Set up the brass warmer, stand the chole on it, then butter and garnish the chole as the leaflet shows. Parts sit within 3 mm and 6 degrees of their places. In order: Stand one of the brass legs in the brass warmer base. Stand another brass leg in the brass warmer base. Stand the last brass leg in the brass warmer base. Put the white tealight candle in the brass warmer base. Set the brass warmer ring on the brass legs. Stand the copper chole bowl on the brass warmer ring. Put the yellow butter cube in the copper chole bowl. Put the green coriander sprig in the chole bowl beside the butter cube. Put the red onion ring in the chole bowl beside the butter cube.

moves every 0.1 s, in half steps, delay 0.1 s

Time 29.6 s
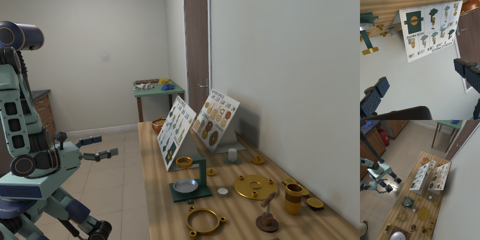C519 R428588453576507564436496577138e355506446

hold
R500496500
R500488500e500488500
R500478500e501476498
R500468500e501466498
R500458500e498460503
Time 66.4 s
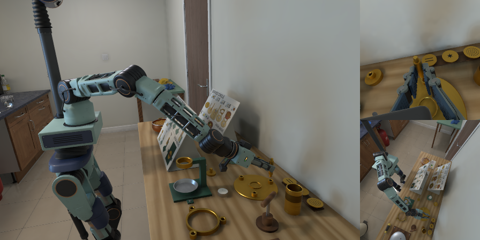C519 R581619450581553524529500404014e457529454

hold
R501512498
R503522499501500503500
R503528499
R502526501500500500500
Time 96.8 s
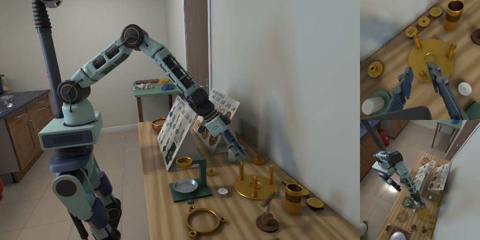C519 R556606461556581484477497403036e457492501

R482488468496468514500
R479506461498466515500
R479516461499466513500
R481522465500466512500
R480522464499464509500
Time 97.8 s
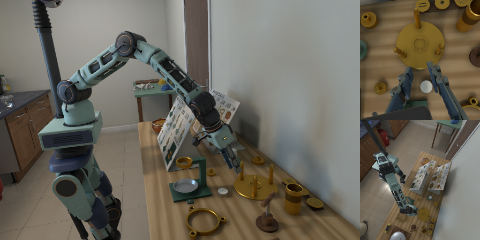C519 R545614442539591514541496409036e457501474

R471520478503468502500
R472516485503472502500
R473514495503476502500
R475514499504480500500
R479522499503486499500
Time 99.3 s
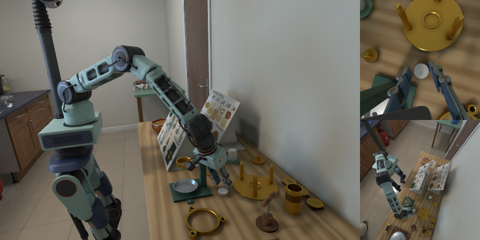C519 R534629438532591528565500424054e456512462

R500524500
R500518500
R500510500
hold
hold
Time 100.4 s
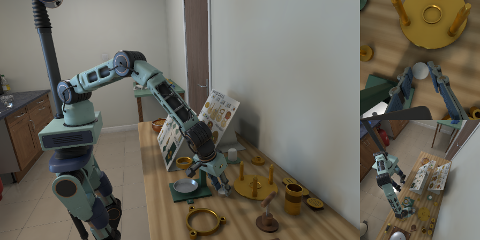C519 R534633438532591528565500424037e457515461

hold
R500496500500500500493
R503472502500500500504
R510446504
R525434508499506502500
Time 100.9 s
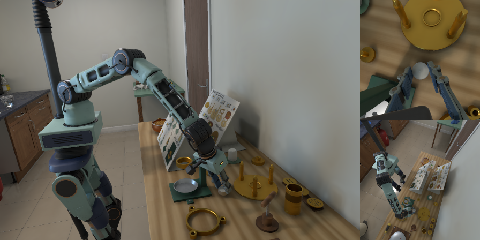C519 R536625439532591527565500424037e456511462

R539436512501514503500
R544448516500522504500
R543462514497530505500
R544470513497536505500
R545470514498538503500
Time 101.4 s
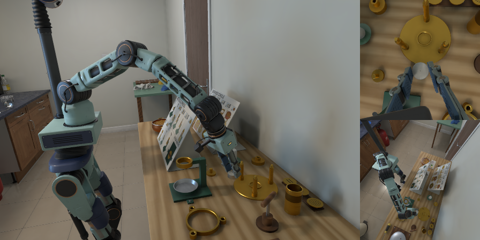C519 R547613442533592519546501411037e459507472

R545470514497536501500
R544472513497536501500
R545478514497536501500
R550486514497536501500
R550502514498536499500
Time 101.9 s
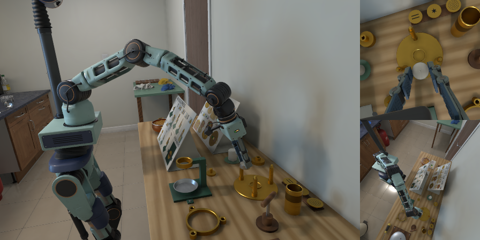C519 R561607446536593503510500401037e463509484

R545518514499536497500
R533532511499534494500
R524540507499532494500
R514542504499530494500
R509540501499526494500e512524531
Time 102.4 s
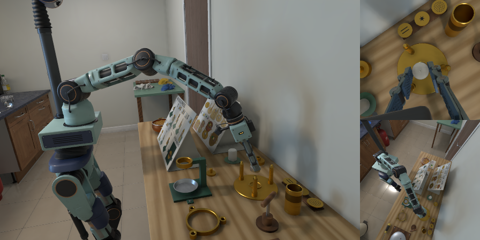C519 R568616449539592491480499402037e468518492

R504534500500522496500
R502532501500520496500
R501530498499512497500
R502530501
R502518501500502500500
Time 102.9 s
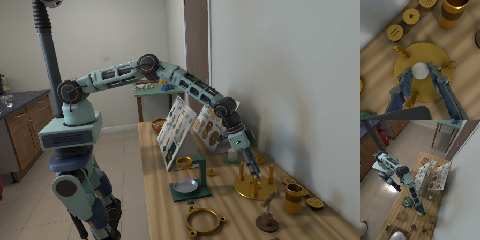C519 R569624449540591487468500405037e470524496

hold
hold
R500500500
R500504500
R498510499
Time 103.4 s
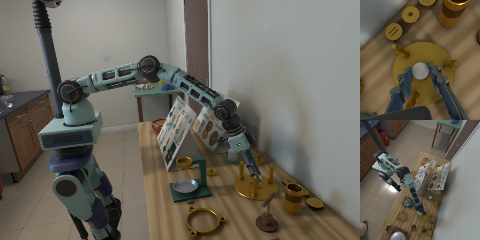C519 R569625449540591487468500405037e470524496

R497518498
R497522501
R497522501
R500518500
R500514500
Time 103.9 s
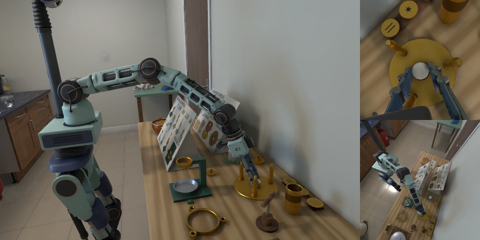C519 R568630449540591487468500405037e471527495

R500508500
hold
hold
R500506500500500500512
hold
hold
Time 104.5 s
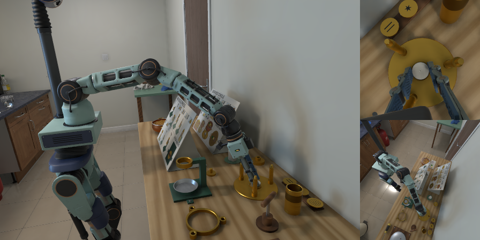C519 R568631449540591487467500405043e471528495

hold
hold
hold
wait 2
R500470500500500500540
R500436500500500500540
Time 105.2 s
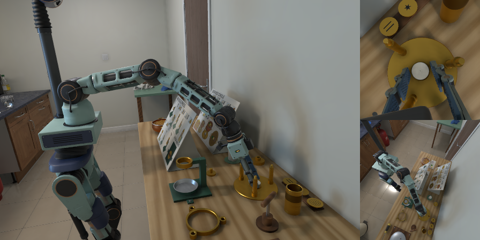C519 R568631449540591487468500405049e471526496

R500410500500500500540
R495406497499498502540
R474420477501496503540
R449450457502492501540e475436480
R431486441500488500527
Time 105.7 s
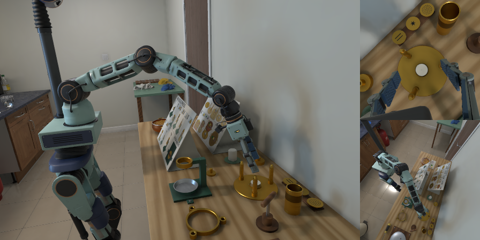C519 R564609446540591487470500405108e466509495

R424514437500486500500
R420528432501488503500
R420528432501488503500
R419530434500488500500
R421528433500488500500
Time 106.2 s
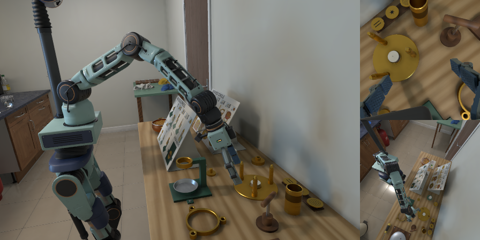C519 R543613428541591492482500402128e457499478

R421528433502488501500e466492432
R424526437502488501500
R431524444500488500500
R440522449500490500500
R447522456500492500500
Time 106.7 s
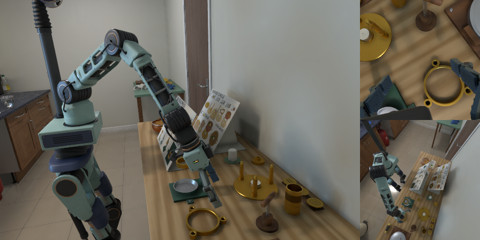C519 R522620411542591497493500400128e447498460

R458524465500494500500
R469526474500496500500
R480526483500496500500
R491516492
R497506498
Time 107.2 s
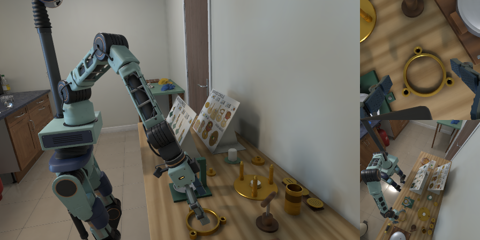C519 R513627404542591499498500400128e444501452

hold
hold
R498518499
R497534498
R497536498
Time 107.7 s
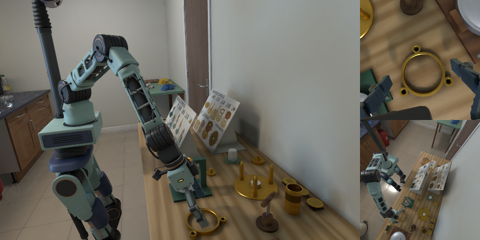C519 R513630404542591499498500400128e444504451

R498532499
R500524500
R500520500
R500510500
hold
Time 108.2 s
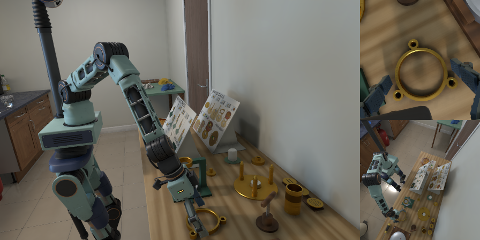C519 R513637403542591499498500400128e444508448

hold
R500500500500500500460
R500500500500500500460
R500500500500500500460
R500500500500500500460
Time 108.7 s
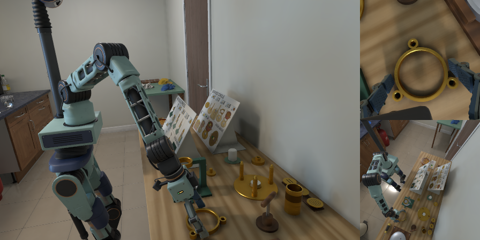C519 R513637403542591499498500400111e444508448

R500500500500500500460
R500500500500500500490
R500496500500500500490
R503474502500498500490
R510446506500496500500
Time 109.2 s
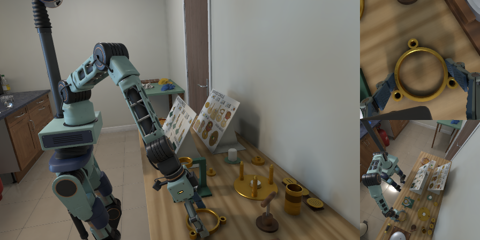C519 R513635404542591499499500400110e444506449

R527426521499496502500e512460545
R542424538499494502500e519462556
R557430549500492500500e522470556
R562438552500492500500e521480550
R570444555500492500500e522488549
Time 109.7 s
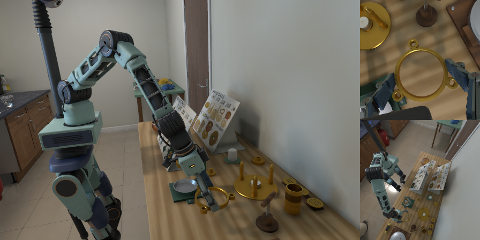C519 R525616413542591502505500400110e448498462

R570452557500492500500
R574460559501494498500
R574466559501494498500
R576470560498492499500
R576476563498492499500
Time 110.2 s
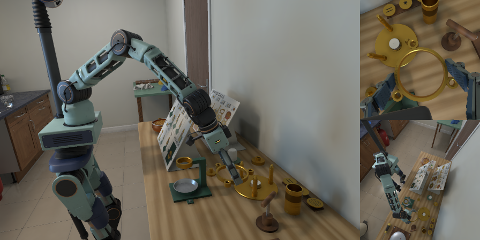C519 R547606431541591505512500401110e456500473

R574480559501494498500
R570484555501494498500
R564488549499494497500
R556496546499494497500
R545508537501494498500
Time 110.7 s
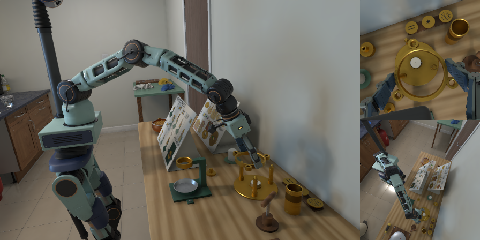C519 R565603445541591507518500402110e463510480

R534520528501496498500
R521530515
R511528509
R503516502
hold
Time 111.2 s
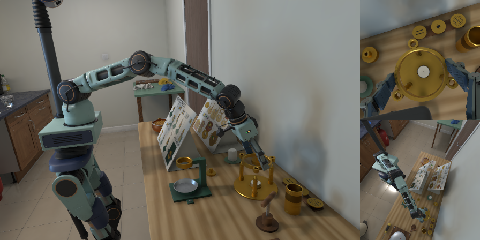C519 R569610448541591508519500402110e466518480

hold
hold
R499510502
R499520502
R499526502
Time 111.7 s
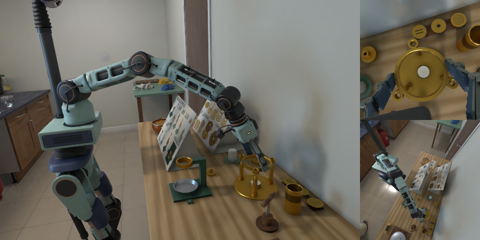C519 R569612449541591508519500402110e466519480

R498522499500502500500
R498518499
R500512500
R500506500
hold
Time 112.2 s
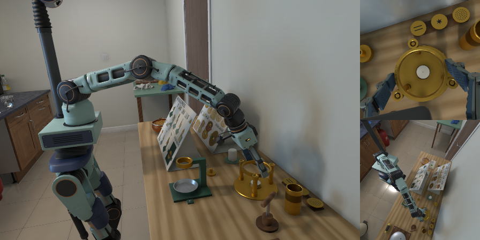C519 R569617449541591508518500402110e467521480

hold
R499504502500500500514
hold
hold
R500500500
hold
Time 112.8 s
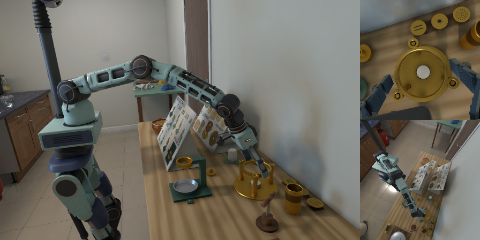C519 R569617449541591508518500402124e467522480

hold
R499470502500500500460
R499438506499500502460
R497414524496500502460e492446535
R493412545495500504460e490438550
R494414560495500504460e485438554
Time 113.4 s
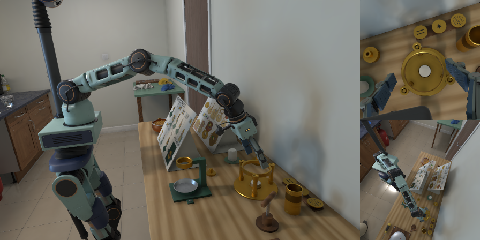C519 R569603452541591506518499402098e465510486

R492420566495500504460e484444556
R493430561495500504460
R494438555496500502460
R494450548498500503467
R495456542498500503500
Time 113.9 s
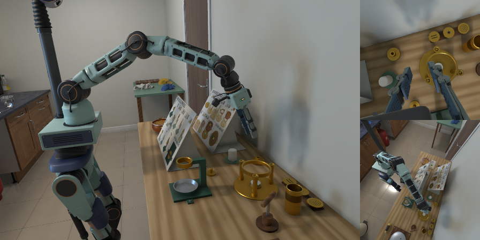C519 R567582470538592502518495402019e460497499

R497472536498500503500
R498484529
R498494518
hold
hold
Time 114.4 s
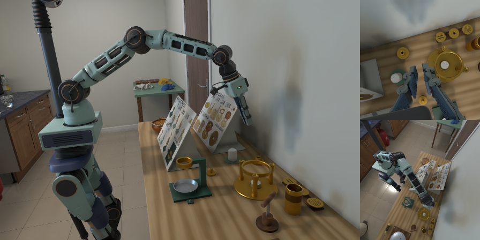C519 R566578476537593501518494402015e459495503

hold
hold
B500501500
B499504500
B498507500
B498510500
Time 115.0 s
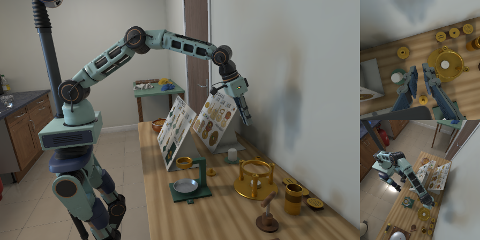C519 R566578477537593501518494402015e458495504

B497513500
B497515500
B496518500
B495520500
B495522500
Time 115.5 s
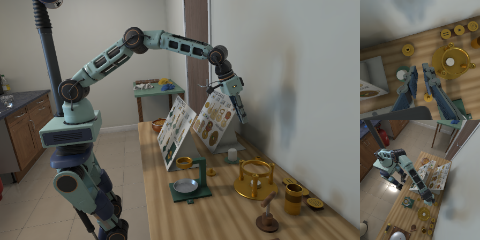C519 R563578484537593501518494402015e455495513

B495524500
B494527500
R500500500 B493529500
B493531500
B493532500
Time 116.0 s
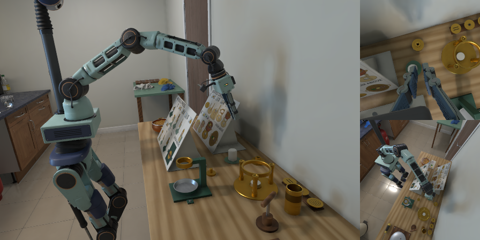C519 R555578500537593501518494402015e448495527

B493534500
B492535500
B492537499
B491538499
B491539500
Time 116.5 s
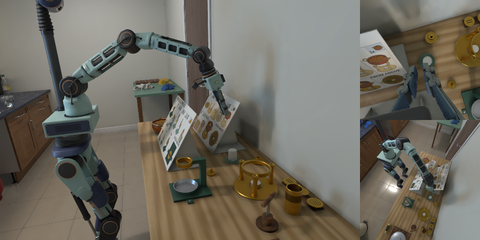C519 R548578516537593501518494402015e440495545

B491539500
B492539500
B491538500
B491539500
B491539500
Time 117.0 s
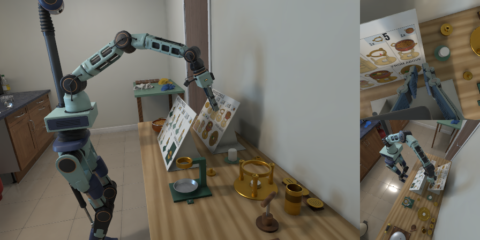C519 R538578538537593501518494402015e431495565

B492539500
B492538500
B492537500
B491536500
B492535500
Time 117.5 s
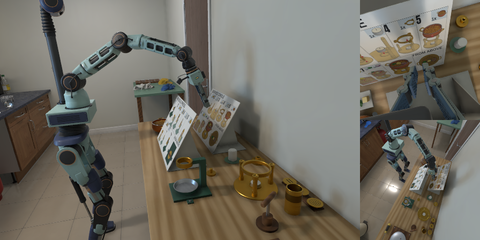C519 R530578555537593501518494402015e422495584

B492534500
B493532500
B493530499
B494528499
B494527500
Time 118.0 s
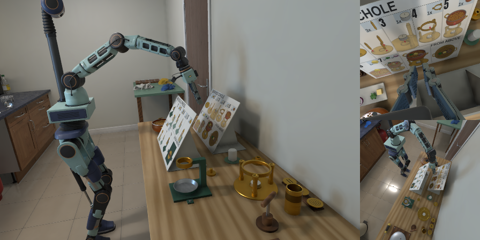C519 R522578572537593501518494402015e414495600

B495524500
B495522500
B495520500
B496517500
B497514500
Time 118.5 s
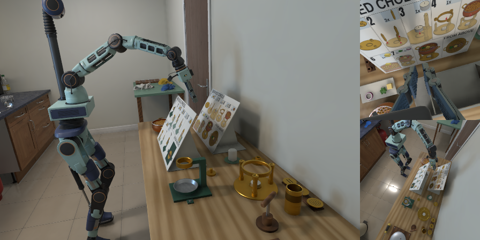C519 R517578583537593501518494402015e409495611

B498512500
B498509500
B498506500
hold
hold
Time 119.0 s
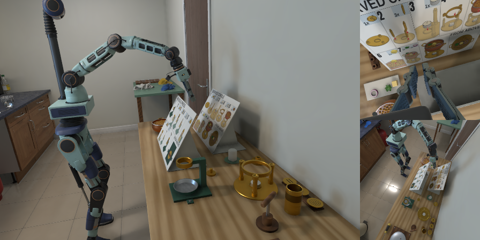C519 R515578588537593501518494402015e408495615

hold
R496470502499500502500
R488442512
R471432532496500502500
R454442552495500504500
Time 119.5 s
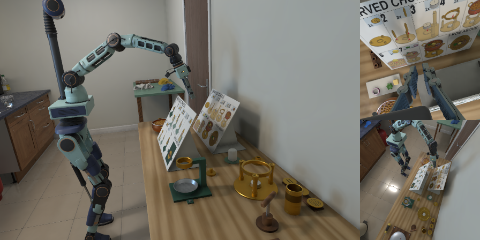C519 R512568591536593500518493402015e404490618

R440466567493500503500
R431494575495500504500
R427514577495500504500
R427524577495500504500
R428526575494500506500
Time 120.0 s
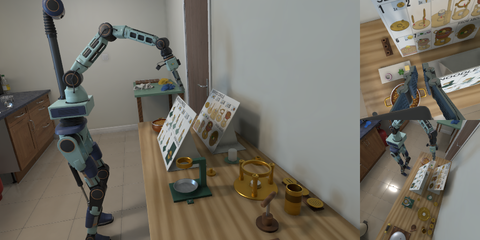C519 R494567611534594496518489402015e388475632

R430528576496502507500
R430532576497502505500e455482547
R429536574495500504500
R433540571494500506500
R434548570496500507500
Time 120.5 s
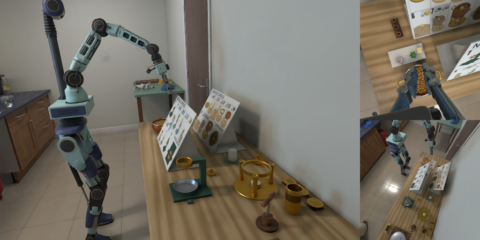C519 R475576631530595491518485403015e376469644

R439558566497500505500
R445566560495500504500
R451576552495500504500
R459580543495500504500
R472578530
